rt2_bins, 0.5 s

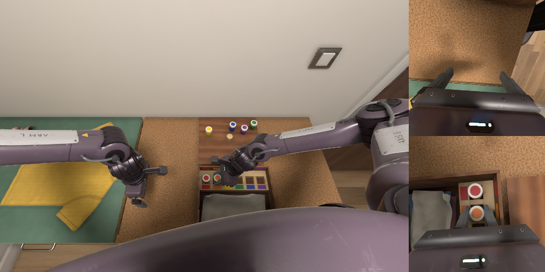R 378 -131 41, 9 42 -91, 98 -22 -1, 31. L 371 140 137, 0 0 -100, -97 23 0, 110. Base. Camera 125 -16 799, 53 -13 -84, -23 -97 0

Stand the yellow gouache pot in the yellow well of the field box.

0 128 128 128 128 128 128 152 128 128 128 128 128 128 0 128 128 128
